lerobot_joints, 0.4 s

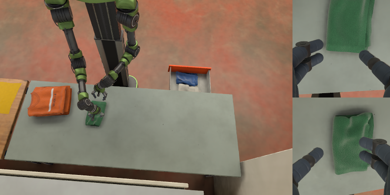R joints -17 24 68 31 -81 104, 594 -20 993, 4 -12 -99, 0 -99 12, 54, tips 0 -36 145, 12 35 147, -12 35 147. L joints -27 -10 105 39 -63 102, 429 -23 994, 29 -12 -95, -3 -99 12, 54, tips 0 36 145, 12 -35 147, -12 -35 147. Torso joints 837. Base. Camera 1106 406 2599, -40 -2 -91, -8 100 2
{"right_j1.pos": -17.3, "right_j2.pos": 23.5, "right_j3.pos": 68.3, "right_j4.pos": 31.3, "right_j5.pos": -80.6, "right_j6.pos": 104.2, "right_grip.pos": 43, "right_thumb_x.pos": 0.0, "right_thumb_y.pos": -36.3, "right_thumb_z.pos": 145.4, "right_index_x.pos": 11.5, "right_index_y.pos": 34.7, "right_index_z.pos": 146.6, "right_middle_x.pos": -11.5, "right_middle_y.pos": 35.1, "right_middle_z.pos": 146.6, "left_j1.pos": -27.3, "left_j2.pos": -9.5, "left_j3.pos": 104.9, "left_j4.pos": 38.7, "left_j5.pos": -62.9, "left_j6.pos": 102.4, "left_grip.pos": 43, "left_thumb_x.pos": 0.0, "left_thumb_y.pos": 36.3, "left_thumb_z.pos": 145.3, "left_index_x.pos": 11.5, "left_index_y.pos": -34.9, "left_index_z.pos": 146.8, "left_middle_x.pos": -11.5, "left_middle_y.pos": -34.9, "left_middle_z.pos": 146.7, "t1.pos": 837.3, "forward.pos": 0.0, "left.pos": 0.0, "turn_left.pos": 0.0}

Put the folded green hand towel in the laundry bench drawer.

{"right_j1.pos": -17.2, "right_j2.pos": 23.6, "right_j3.pos": 67.5, "right_j4.pos": 31.3, "right_j5.pos": -80.0, "right_j6.pos": 103.8, "right_grip.pos": 43, "right_thumb_x.pos": 0.0, "right_thumb_y.pos": -35.9, "right_thumb_z.pos": 145.5, "right_index_x.pos": 11.5, "right_index_y.pos": 35.1, "right_index_z.pos": 146.6, "right_middle_x.pos": -11.5, "right_middle_y.pos": 35.0, "right_middle_z.pos": 146.7, "left_j1.pos": -27.3, "left_j2.pos": -9.5, "left_j3.pos": 104.1, "left_j4.pos": 39.0, "left_j5.pos": -62.3, "left_j6.pos": 101.9, "left_grip.pos": 43, "left_thumb_x.pos": 0.0, "left_thumb_y.pos": 37.1, "left_thumb_z.pos": 145.3, "left_index_x.pos": 11.5, "left_index_y.pos": -35.3, "left_index_z.pos": 146.9, "left_middle_x.pos": -11.5, "left_middle_y.pos": -35.6, "left_middle_z.pos": 146.7, "t1.pos": 808.3, "forward.pos": 0.0, "left.pos": 0.0, "turn_left.pos": 0.0}
